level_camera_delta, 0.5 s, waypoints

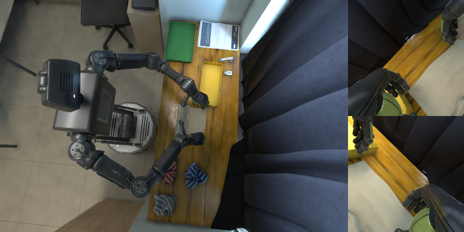R 136 1114 90, 1 100 4, 99 -1 14, 45, tips 15 17 124, 21 77 126, 4 77 125, -13 78 122, -28 80 109. L 159 1099 290, -2 100 -4, -92 0 39, 45, tips 15 -17 124, 21 -77 125, 4 -77 125, -13 -78 122, -28 -80 109. Base. Camera 1922, 0 98 20, 100 0 0

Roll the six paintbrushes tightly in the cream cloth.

R524531492500496503499t500500500i500500499m500500500r500500500l500500500 L527540466500490500501t500500500i500500500m500501500r500500500l500500500 B500500500
